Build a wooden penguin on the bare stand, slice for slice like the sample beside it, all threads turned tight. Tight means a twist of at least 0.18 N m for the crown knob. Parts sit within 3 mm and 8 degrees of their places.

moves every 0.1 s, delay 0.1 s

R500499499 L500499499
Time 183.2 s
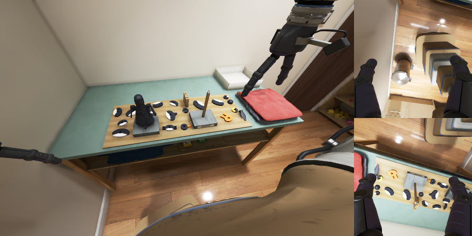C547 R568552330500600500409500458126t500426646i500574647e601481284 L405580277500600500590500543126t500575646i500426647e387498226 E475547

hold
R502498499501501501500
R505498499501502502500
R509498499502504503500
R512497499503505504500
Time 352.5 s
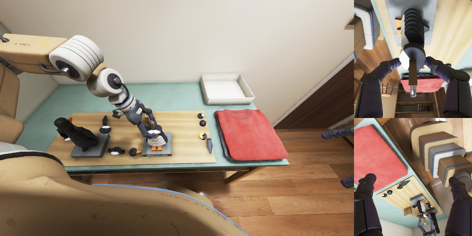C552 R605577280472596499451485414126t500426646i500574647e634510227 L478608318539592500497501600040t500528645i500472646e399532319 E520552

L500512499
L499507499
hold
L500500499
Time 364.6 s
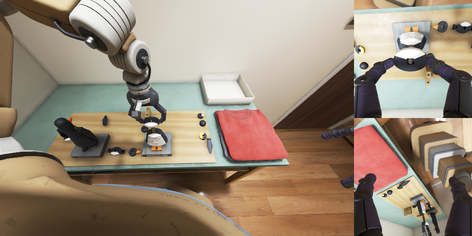C552 R605578280472596499451485414126t500426646i500574647e634510227 L477594318500600500400500497055t500532645i500460646e426502319 E520552

L499526499
L499530499
L499526499
L499518499
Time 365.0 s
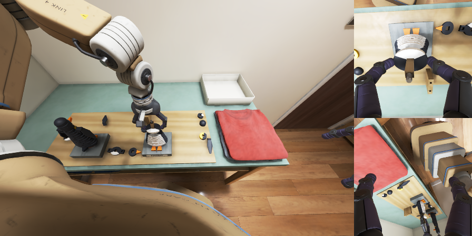C552 R605577280472596499451485414126t500426646i500574647e634510227 L477605318501600499400501497055t500532645i500460646e429508322 E520552

L499512499
L499507499
L499502499
L499500499
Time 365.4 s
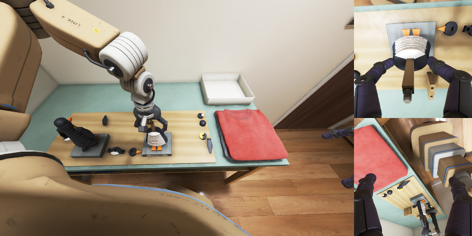C552 R605577280472596499451485414126t500426646i500574647e634510227 L477610318501600500400501497055t500532645i500460646e430513324 E520552

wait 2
Lt500480495i500533492
Lt500493499i500512499
Lt500501500i500499500
Lt500503500i500497500
Lt500504500i500495500
Lt500512500i500493500
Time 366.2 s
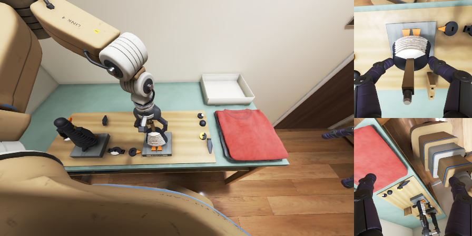C552 R605577280472596499451485414126t500426646i500574647e634510227 L477610318501600500400501497060t500534646i500458646e430513324 E520552

Li500495500
Lt500507500i500501500
Lt500501500
hold
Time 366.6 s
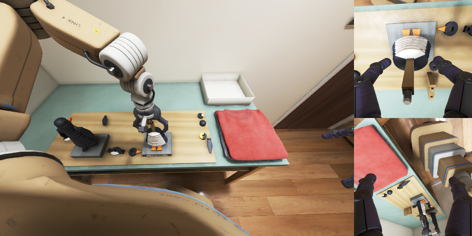C552 R605577280472596499451485414126t500426646i500574647e634510227 L477610318501600500400501497076t500545646i500453646e430513324 E520552

hold
L499498499
L499496499
L499489499
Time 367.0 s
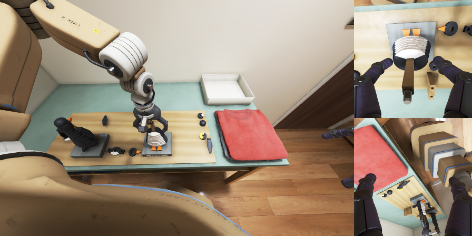C552 R605577280472596499451485414126t500426646i500574647e634510227 L477610318501600500400501497072t500544646i500456646e430513324 E520552

L498479500
L497465500
L495455500500501500500e487472483
L486454503499503500500
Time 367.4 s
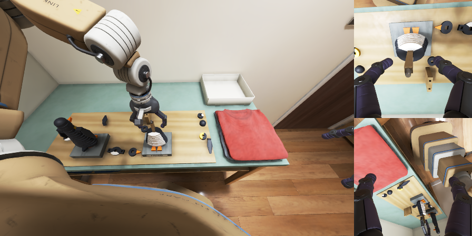C552 R605577279472596499451485414126t500426646i500574647e634510227 L477599318501600500400501497072t500544646i500456646e427508322 E520552

L475460507498505501500
L462477512497507501500
L452494515497510501500
L446508517497512501500
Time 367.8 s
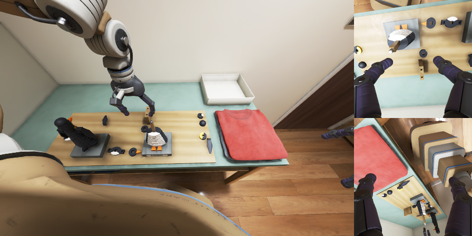C552 R605578280472596499451485414126t500426646i500574647e634510227 L465586322501600497400501506072t500544646i500456646e415501314 E520552

L444517517496513501500e465519492
L445521517496514502500e472518493
L445521517497515502500
L445521517497515503500
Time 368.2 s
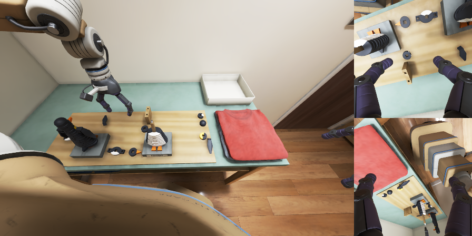C552 R605577280472596499451485414126t500426646i500574647e634510227 L442593330500600491403502525072t500544646i500456646e399508310 E520552

L444522518496516503500
L445521520496516504500
L446520521497516504500e500508504
L446519523497517504500
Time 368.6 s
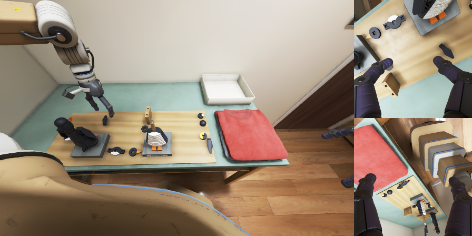C552 R605577280472596499451485414126t500426646i500574647e634510227 L419603337495599485412502547072t500544646i500456646e392517308 E520552

L446518525497518504500
L449516527498517505500
L448516527498517505500
L447519520498516505500
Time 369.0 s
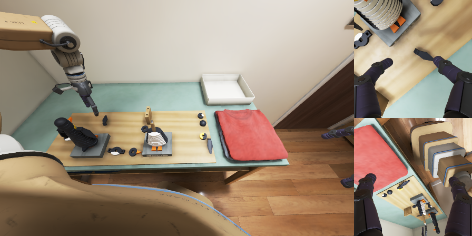C552 R605577280472596499451485414126t500426646i500574647e634510227 L397610348487598482426502567072t500544646i500456646e394520312 E520552

L446522509499516505500
L449525491499516505500
L455527475499514505500e472522482
L461527464499513505500e463524471
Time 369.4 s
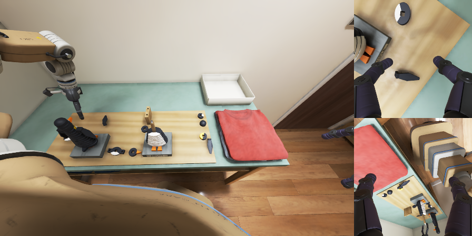C552 R605577279472596499451485414126t500426646i500574647e634510226 L375621349478596482442502582072t500544646i500456646e394528314 E520552

L469524460499512504500e463524466
L477519464500509503500e470521468
L482516469500507502500e478517473
L487511477500505502500e487511480
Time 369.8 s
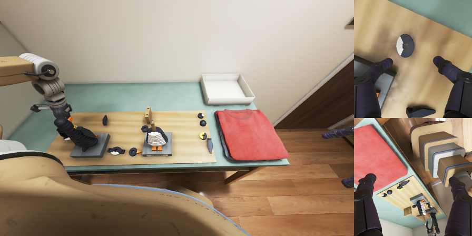C552 R605577280472596499451485414126t500426646i500574647e634510227 L363631334471595485456500590072t500544646i500456646e379538301 E520552

L491507484500503501500e493506488
L495503490e497504494
hold
hold
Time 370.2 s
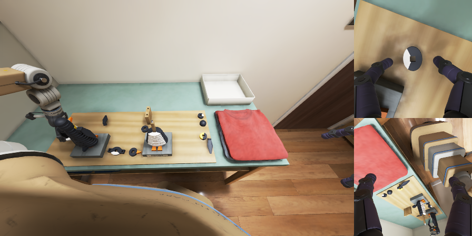C552 R605577280472596499451485414126t500426646i500574647e634510227 L359634328469594486459500591072t500544646i500456646e375542294 E520552

hold
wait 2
L502497499
hold
hold
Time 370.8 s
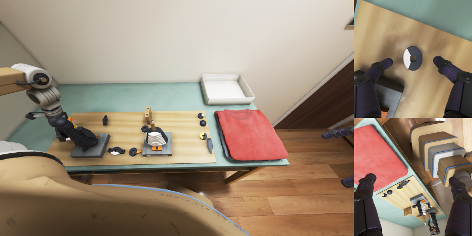C552 R605577280472596499451485414126t500426646i500574647e634510227 L360634328469594486459500591072t500544646i500456646e375542293 E520552

hold
L501503498t500495500i500505500
L501507497499500501500
L500509497t500495500i500505500
L500509499499500500500t500496500i500506500
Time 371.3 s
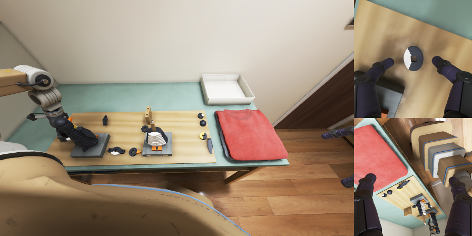C552 R605577280472596499451485414126t500426646i500574647e634510227 L360636328469594485459501591066t500541646i500459646e375542294 E520552

L501510499t500486498i500521497
L501510499t500494499i500509499
L501509498t500502500i500497500
Re499499502 L501506499e501506502
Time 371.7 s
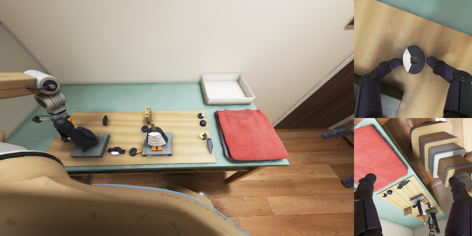C552 R605577280472596499451485414126t500426646i500574647e634510227 L360641328469594484459502591041t500530645i500473645e377543297 E520552

L500502499
L500500498t500503501
Lt500503501
Lt500504501
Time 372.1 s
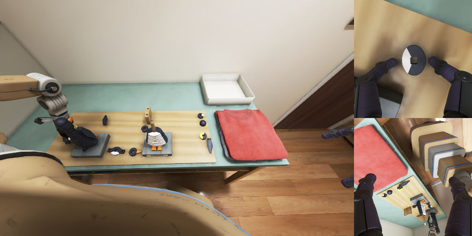C552 R605577280472596499451485414126t500426646i500574647e634510227 L360642328469594485459501591056t500536645i500463646e377544297 E520552

Lt500495501i500506501
Lt500489501i500512501
Lt500489500
Lt500491498i500510498
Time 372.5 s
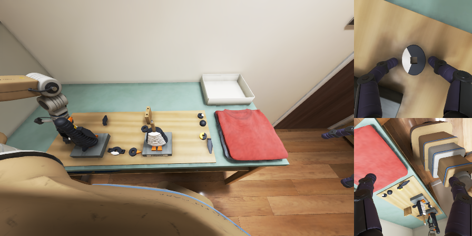C552 R605577280472596499451485414126t500426646i500574647e634510227 L360642328468594485459501591050t500534646i500467647e377544297 E520552

Lt500476492i500529489
Lt500466486i500544477
L500498498t500464484i500545475
L503489499i500544476
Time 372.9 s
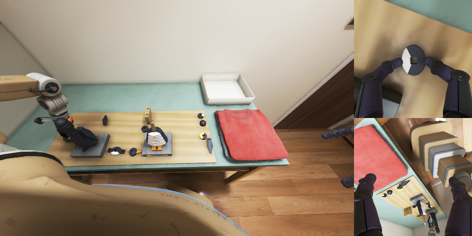C552 R605577280472596499451485414126t500426646i500574647e634510227 L360642328469594485459501591036t500528645i500475645e377544297 E520552

L507479502t500468486i500541479
L518472510500501500500t500474490i500534485
L530471517500502500500t500477492i500531488
L541471525500503500500t500474490i500535484
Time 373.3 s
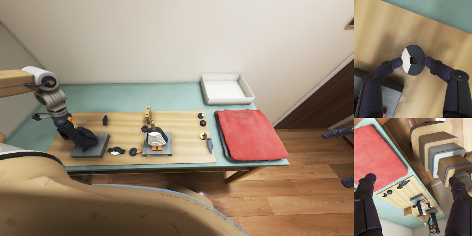C552 R605577280472596499451485414126t500426646i500574647e634510227 L363636330469594485460501592036t500527645i500475645e377543297 E520552

L546472529499504500500t500471488i500539481
L547474529499504501500t500468486i500543477
L548475529500504500500t500471488i500540481
L548476528500504500500t500476492i500532487
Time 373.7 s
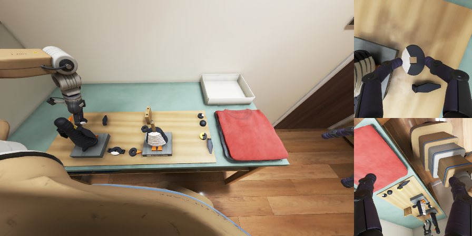C552 R605577280472596499451485414126t500426646i500574647e634510227 L382624342468594487465501594036t500527645i500475646e387535309 E520552

L549475528500505500500t500483495i500524492
L551474524500505500500t500484496i500522493
L552474517500505499500
L553473504500505499500
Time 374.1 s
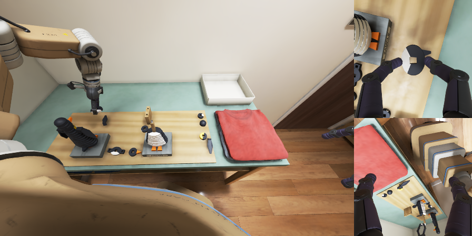C552 R605577280472596499451485414126t500426646i500574647e634510227 L402614354466594489471501596037t500527646i500474646e404526320 E520552

L552472491500506499500
L549473478500506500500t500482494i500524491e527469498
L547474468499505500500t500479493i500528489e527464493
L543475462499505499500t500476491i500532487e525464489
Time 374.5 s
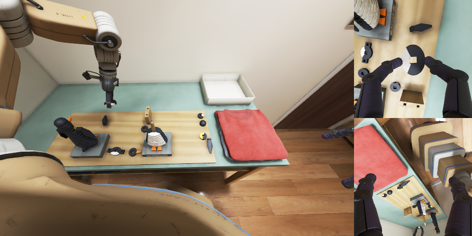C552 R605577279472596499451485414126t500426646i500574647e634510226 L424603353466594493480500598037t500527646i500474646e417514322 E520552

L541476460499505499500t500474490i500536484e524467487
L541477458499504499500t500471488i500539481e523474488
L541478460499504499500t500469486i500542478e526477488
L543478461499505499500t500470487i500542479e530476486
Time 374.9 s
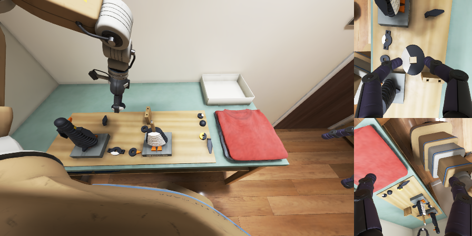C552 R605577280472596499451485414126t500426646i500574647e634510227 L443593337465594495487500599036t500527646i500474646e427500317 E520552

L544479463498504500500e533481487
L547482467498504499500e536488489
L549487473499503499500e538494491
L544495483499502499500e538500494
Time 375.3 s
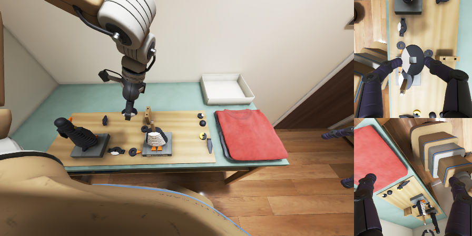C552 R605578280472596499451485414126t500426646i500574647e634510227 L462585322465593497494500600036t500526645i500474646e441491311 E520552

L536502492499502499500
L525508497t500473489i500539481
L513510498t500475490i500535484
L504507498t500478492i500532487
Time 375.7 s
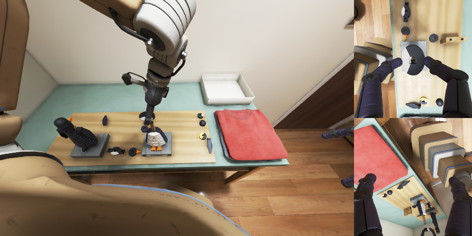C552 R605577280472596499451485414126t500426646i500574647e633510227 L478585318464593498496501600036t500526645i500474646e454492309 E520552

Lt500485495i500523492
L499499499t500486496i500521493
hold
Lt500484495i500523492
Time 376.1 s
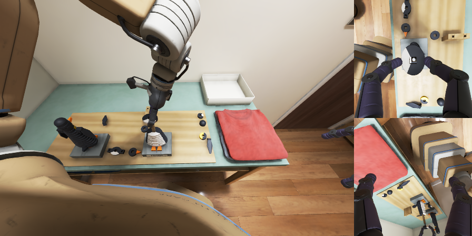C552 R605577280472596499451485414126t500426646i500574647e634510227 L479587318465594498496501600037t500527646i500474646e456494310 E520552

L499501500
L499503500501501500500
L499506499
L499508498501500500500
